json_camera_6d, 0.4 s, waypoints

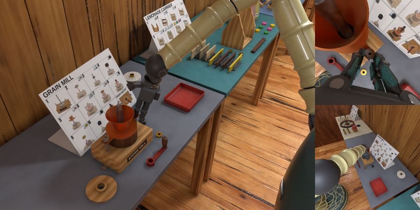R -72 27 1162, -31 71 63, 10 -63 77, 25. Base. Camera 903, 0 -77 -63
{"arm": {"position": [-0.072, 0.027, 1.162], "rotation": [-0.946, -0.301, -0.120, 0.103, -0.631, 0.769], "gripper": 0.025}, "base": [0.000, 0.000, 0.000]}

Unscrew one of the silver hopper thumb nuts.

{"arm": {"position": [-0.076, 0.019, 1.173], "rotation": [-0.798, 0.090, -0.597, -0.545, -0.529, 0.650], "gripper": 0.000}, "base": [0.000, 0.000, 0.002]}
